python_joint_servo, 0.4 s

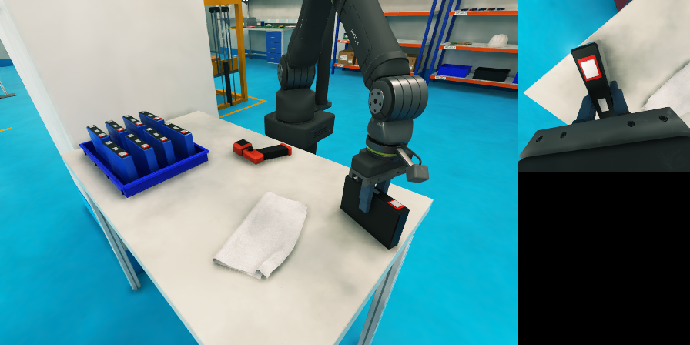R joints -55 43 83 0 54 -15, 349 469 64, 0 0 -100, 94 -34 0, 27. Camera 813 618 430, -58 -61 -54, -71 70 -4
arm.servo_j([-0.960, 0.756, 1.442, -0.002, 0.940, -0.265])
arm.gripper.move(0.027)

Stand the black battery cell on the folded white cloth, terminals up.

arm.servo_j([-0.953, 0.733, 1.432, -0.001, 0.977, -0.247])
arm.gripper.move(0.000)
